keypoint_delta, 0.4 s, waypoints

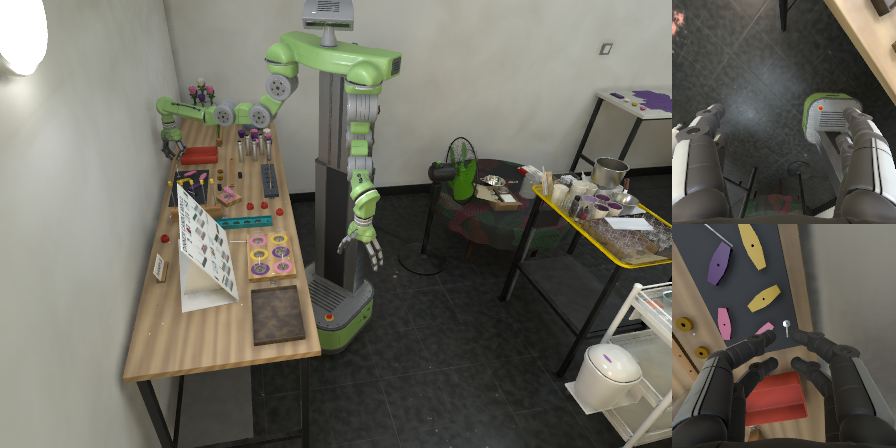R -756 999 1918, 0 100 0, -100 0 2, 15, tips 18 -16 147, 18 15 147, -18 16 147, -18 -15 147. L 119 978 1163, 0 100 0, -81 0 59, 126, tips 18 74 147, 18 -74 147, -18 -74 147, -18 74 147. Base. Camera 1122, 2 58 81, 100 -4 0

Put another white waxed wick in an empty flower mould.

R495518518503500501494500501t500500500i500499500m500499500r500500500 L500500500 B500500500
